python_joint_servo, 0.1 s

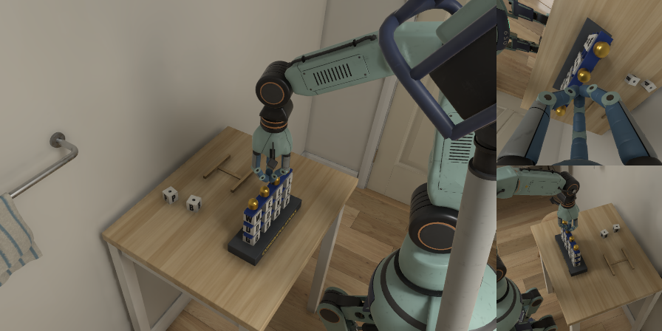R joints -5 -7 115 -2 61 14, 347 29 204, 0 -1 -100, 99 -14 1, 0, tips 0 -7 147, 6 4 147, -6 4 148. Torso joints 152. Base. Camera 101 727 880, 30 -69 -66, -91 -42 3
arm.servo_j([-0.091, -0.128, 2.006, -0.027, 1.063, 0.243])
arm.gripper.move(0.000)
arm.move_thumb(0.000, -0.007, 0.147)
arm.move_index(0.006, 0.004, 0.147)
arm.move_middle(-0.006, 0.004, 0.148)
torso.move(0.152)
base.move(0.000, 0.000, 0.000)

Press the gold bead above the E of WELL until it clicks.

arm.servo_j([-0.132, -0.112, 2.005, -0.032, 1.048, 0.287])
arm.move_thumb(0.000, 0.004, 0.141)
arm.move_index(-0.007, -0.004, 0.139)
arm.move_middle(0.009, -0.005, 0.139)
